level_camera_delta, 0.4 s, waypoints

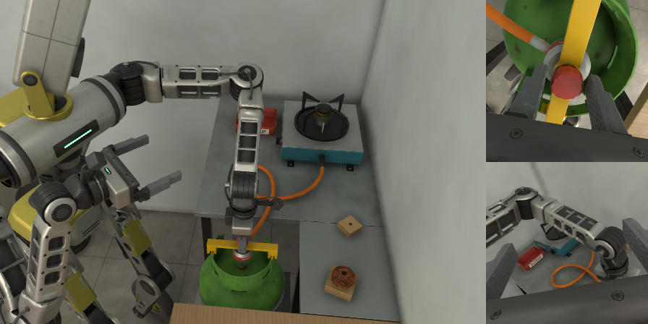R -162 587 637, 77 7 64, 63 10 -77, 110. L 10 938 699, 0 100 -1, -8 -1 -100, 42. Base. Camera 1017, 1 68 73, 100 -1 0

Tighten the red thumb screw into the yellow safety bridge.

R500500500 L500500500500513500484 B500500500
